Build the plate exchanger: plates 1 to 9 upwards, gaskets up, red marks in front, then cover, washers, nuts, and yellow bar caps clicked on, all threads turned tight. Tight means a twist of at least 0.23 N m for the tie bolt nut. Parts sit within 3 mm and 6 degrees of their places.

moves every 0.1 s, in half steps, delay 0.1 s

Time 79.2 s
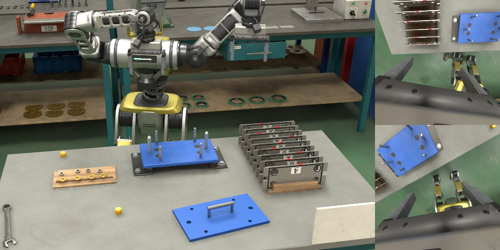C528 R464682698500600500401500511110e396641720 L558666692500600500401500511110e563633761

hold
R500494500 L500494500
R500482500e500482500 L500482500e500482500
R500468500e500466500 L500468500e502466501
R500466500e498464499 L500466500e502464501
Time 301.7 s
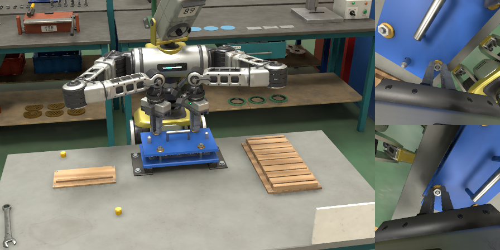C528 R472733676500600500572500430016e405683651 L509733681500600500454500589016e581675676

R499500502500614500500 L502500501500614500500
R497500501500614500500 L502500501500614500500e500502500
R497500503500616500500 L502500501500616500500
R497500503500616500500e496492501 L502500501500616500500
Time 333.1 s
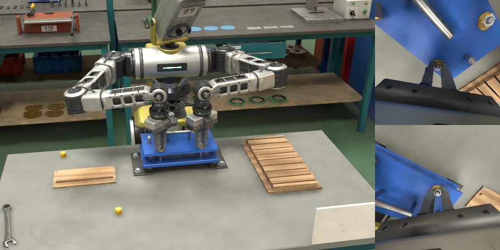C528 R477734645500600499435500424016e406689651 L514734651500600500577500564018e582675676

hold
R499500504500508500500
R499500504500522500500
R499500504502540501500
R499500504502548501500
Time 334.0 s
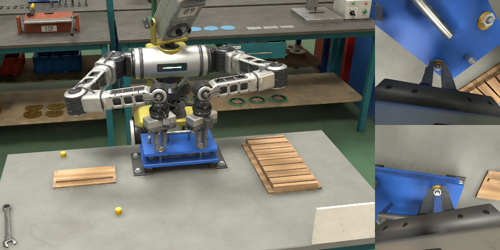C528 R477734645500600500413500450017e406689651 L514734651500600500577500564018e582675676

R501500503500504500510 L499500502500502500510
R499500502500504500509 L499500502500502500508
hold
hold
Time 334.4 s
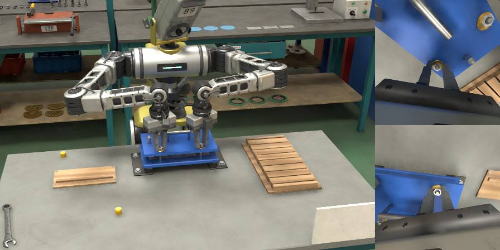C528 R477734645500600499413499450018e406689651 L514734651500600500577500563026e582675676

hold
hold
R502498501
R502494501 L500494500
R500486500 L500488500500498500500e501484503
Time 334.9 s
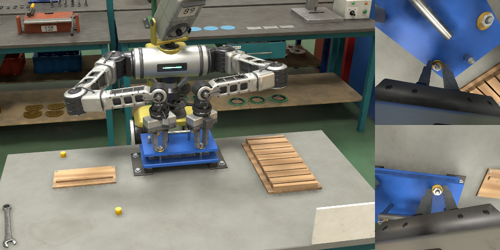C528 R477734646500600500413500452026e406689651 L514734651500600500578500563026e582675676

R497476501500502500500 L500476500497490503500e504482506
R495466503500506500500 L499468496494478506518e511484510
R482456503500510500500 L492464485490464511500
R464454507500512500500e465462511 L480468470489452515500
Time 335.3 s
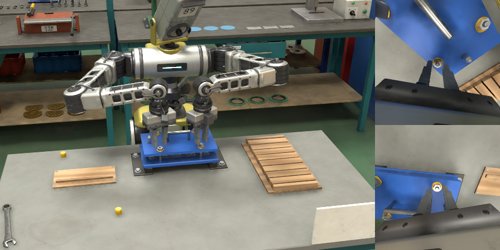C528 R476729646500600500412500453026e406687651 L514730651497600498572503569037e583672677

R439462511500512500500e439458524 L466474451488448517500e499492497
R418474517500514500518e420472539 L457482433489448520500
R405488521502514501500 L449490420491448520500
R396494520502514501500 L444492414492448523500
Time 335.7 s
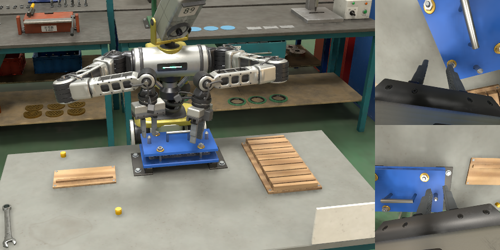C528 R462721649500600499407500463044e389680659 L506724639486598485537519591044e579671675

R392500521500512500500 L443494411492450523500
R391500523500512500500 L443492411494450525500
R393500523500514500500 L443494411495450528500
R394500522502514501500 L443494411497450528500
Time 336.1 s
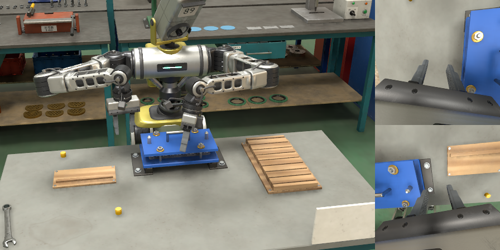C528 R442721653500600499404500471044e374681672 L496722623478595476502525597044e571673670

R392502521502512501500 L443494411496452530500e446510480
R392500521499512502500 L443492411498454531500
R393500523499514502500 L446492410499454534500
R394500522502514501500 L445494412501454534500
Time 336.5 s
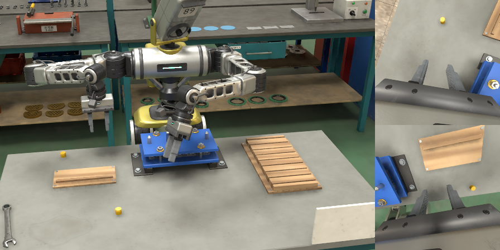C528 R416721658500600499402500481044e358680703 L482721602468588464458521588044e555677665

R403500518502514501500 L451496420501456536500
R417500516500512500500 L455494432501458536500
R441500512499510502500 L470496452501468528500
R463502509499508502500 L480498470502478520500
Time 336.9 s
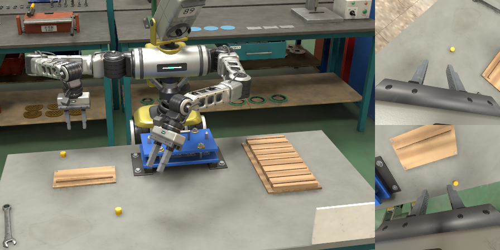C528 R397721662501600500400501491044e355679721 L472719586460579454429505571044e544681663

R484500503 L491500484
R496500501
L501500498499500502500
hold
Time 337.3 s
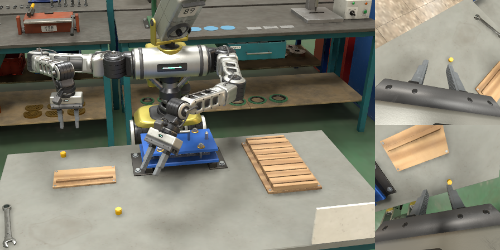C528 R393721663500600500400500493044e355679723 L470719583458577452425500566044e542682663

R500500500 L502500501500500500500 B500500499
B503500489
B507500472
R498500499 L496500499 B511500455
